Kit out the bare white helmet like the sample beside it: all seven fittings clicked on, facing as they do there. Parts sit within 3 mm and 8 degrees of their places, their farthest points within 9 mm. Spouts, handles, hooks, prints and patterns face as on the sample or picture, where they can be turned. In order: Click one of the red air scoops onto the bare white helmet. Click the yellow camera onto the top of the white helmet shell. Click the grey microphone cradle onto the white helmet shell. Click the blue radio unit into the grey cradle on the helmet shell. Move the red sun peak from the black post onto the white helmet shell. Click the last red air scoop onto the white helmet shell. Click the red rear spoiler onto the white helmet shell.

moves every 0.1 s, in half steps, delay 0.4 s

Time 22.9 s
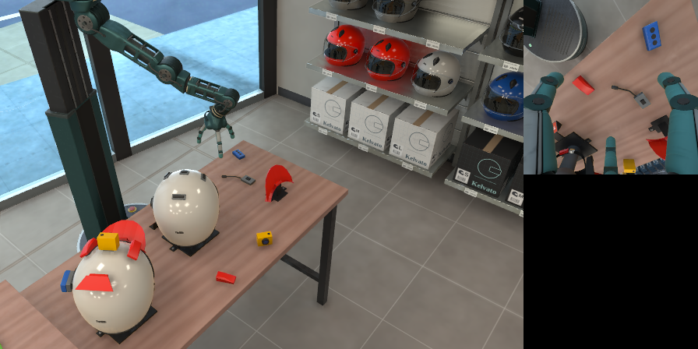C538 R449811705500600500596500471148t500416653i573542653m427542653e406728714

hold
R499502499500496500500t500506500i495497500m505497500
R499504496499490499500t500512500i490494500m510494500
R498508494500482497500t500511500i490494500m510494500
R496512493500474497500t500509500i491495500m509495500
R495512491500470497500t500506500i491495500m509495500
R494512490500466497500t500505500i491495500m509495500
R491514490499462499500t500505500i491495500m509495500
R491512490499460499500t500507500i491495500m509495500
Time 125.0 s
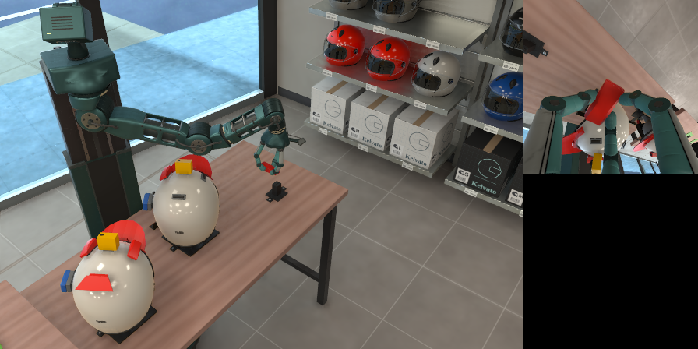C538 R503769609480596479453471417033t500468653i519511651m483510650e446736607

Ri486479488m507485494
Ri486479488m506485494 B495500494
Rt500531485i486479488m506484494 B487500483
Ri486479488m506484494 B477501470
R496496504i486479489m506484495 B469501459
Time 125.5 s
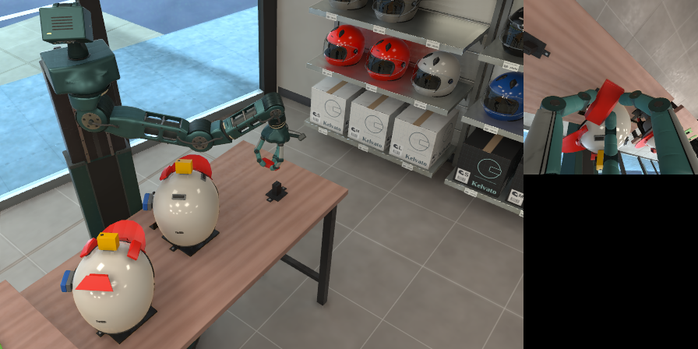C538 R503768611480595477452470418033t500468653i519511651m483510650e446735609

R494496502i486479489m506484495 B461502450
Ri486479488m506484494 B454502441
Ri486479489m506484494 B448503433
Ri486479489m506484494 B444504428
Ri486479489m506484494 B442504424
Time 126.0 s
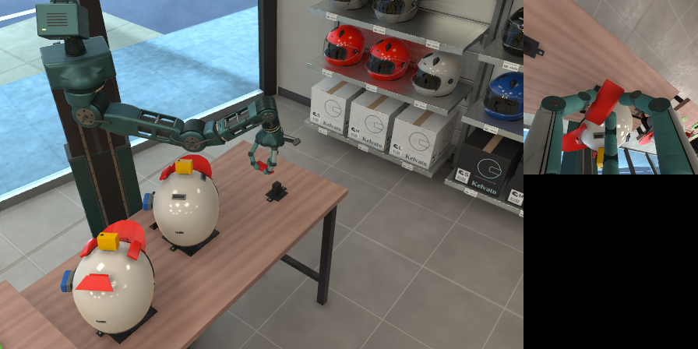C538 R496768606477595479444470423033t500468653i519511651m482510650e440735609

R500498502i486479489m506484494 B441504424
Ri486479489m506484494 B440504423
Ri486479489m506484494 B442504425
Ri486479489m506484494 B444504429
Ri486479489m505484494 B449504434
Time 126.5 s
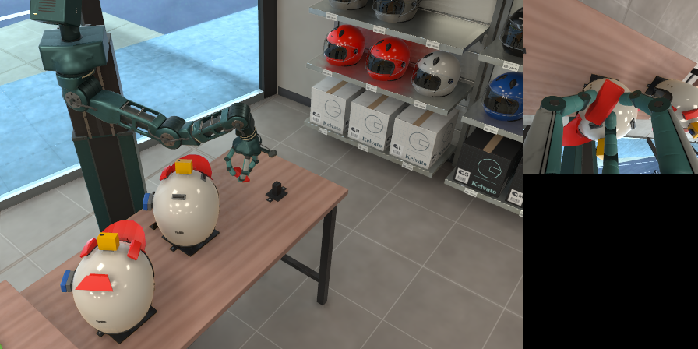C538 R474768596473595486426470440033t500468653i519511651m482510650e423735614

Ri486479489m505484495 B455503443
Ri486479489m505484495 B462502453
Ri486479489m505484495 B470502463
R502502499i486479489m505484495 B479501473
Ri486479489m505484495 B488501485
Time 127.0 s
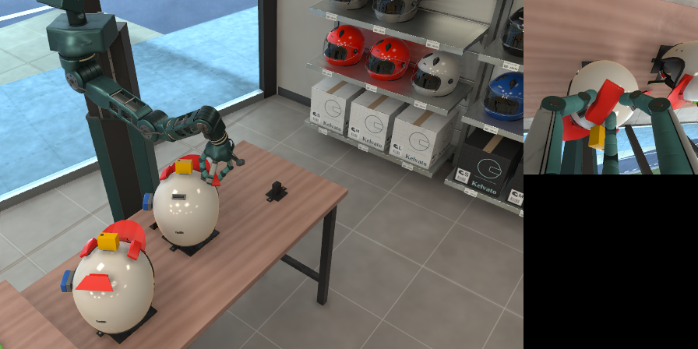C538 R451767593470595494412470463033t500468653i519511651m482510650e406735624

R502502499i486479489m505484495
Ri486479489m505484495
Ri486479489m505484495
Ri486479489m505484495
Ri486479489m505484495
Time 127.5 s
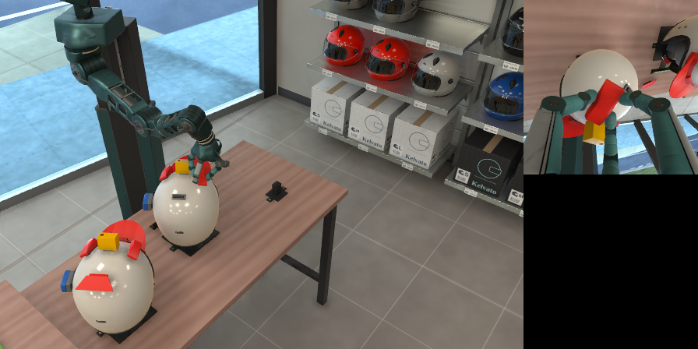C538 R442767595470595497409470472033t500468653i519511651m482510650e399735631

Ri486479489m505484495
Ri486479489m505484495
Ri486479489m505484495
Ri486479489m505484495
Ri486479489m505484495
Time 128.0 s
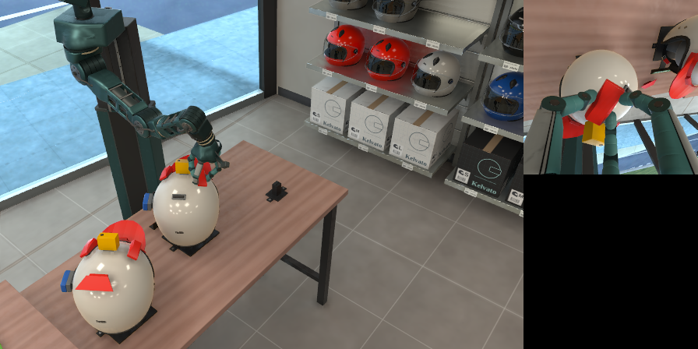C538 R442768594470595497409470472033t500468653i519511651m482510650e399735631

R504496505i486479489m505484495 B500500500
R511486514497502502500i486479489m505484495
R521476527494504505500i486479489m505484495
R531472539489506509500i486479489m505484495
R535474554486510511500i486479489m505484495
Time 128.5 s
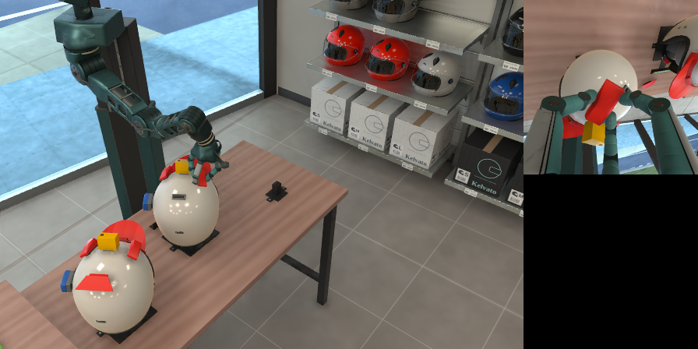C538 R442768594470595497409470472033t500468653i519511651m482510650e399735631

R536484569483514514500i486479489m505484495
R531498572481516518500i486479489m505484495
R523516568480516520500i486479489m505484495
R510532555481516518500i486479489m505484495
R498542542482512516500i486479489m505484494
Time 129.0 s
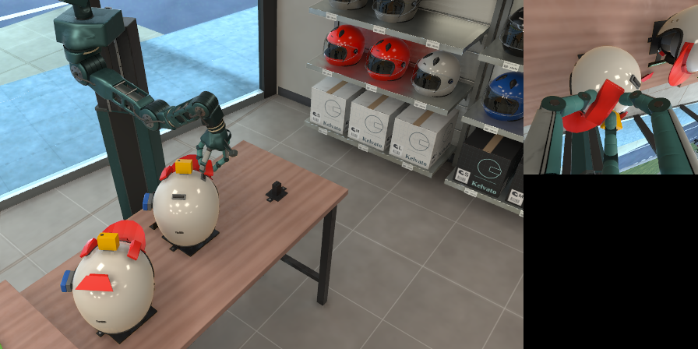C538 R449762604463592491410461481033t500468653i519511651m482510650e406732637

R488544527487508513500i486479489m505484494
R481538512492504506500i486479489m505484495
R483526501497502502500i486479489m505484495
R490512500i486479489m505484495
Ri486479489m505484495
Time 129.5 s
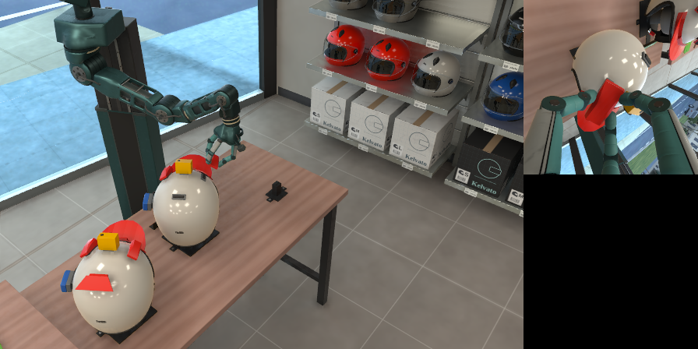C538 R452768619446582482416445501033t500468653i519511651m482510650e413737653

R500500500i486479489m505484495
Ri486479489m505484495
R496504498499500498500i486479489m505484495
R486518495499500496500i486479489m505484495
R478530492498500494500i486479489m505484495
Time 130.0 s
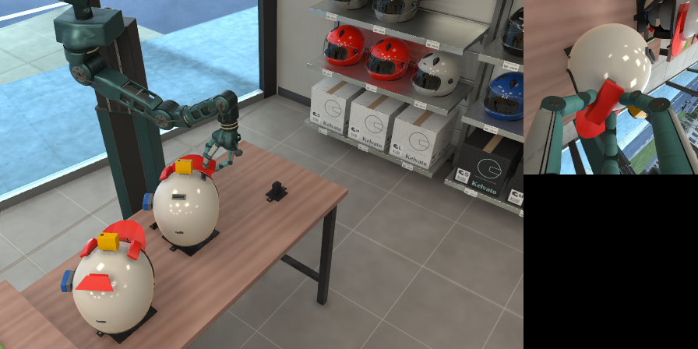C538 R449773620444581481417444503033t500468653i519511651m482510650e411743655

R478528492i486479489m505484495
R484522492i486479489m505484495
R489516496i486479489m505484495
R493510498i486479489m505484495
R493508498i486479489m505484495
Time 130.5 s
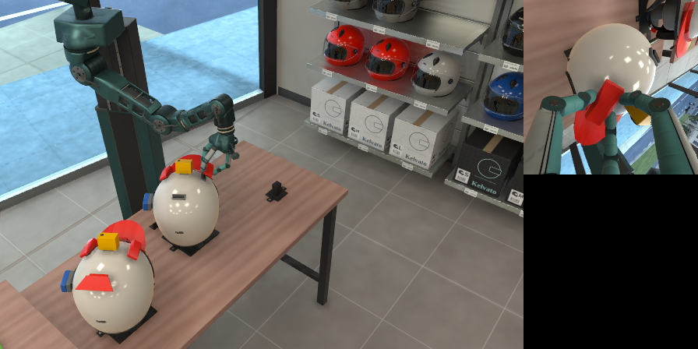C538 R446777618447582480416447504033t500468653i519511651m482510650e409748655

Ri486479489m505484495
R496506498i486479489m505484495
Ri486479489m505484495
Ri486479489m505484495
Ri486479489m505484495
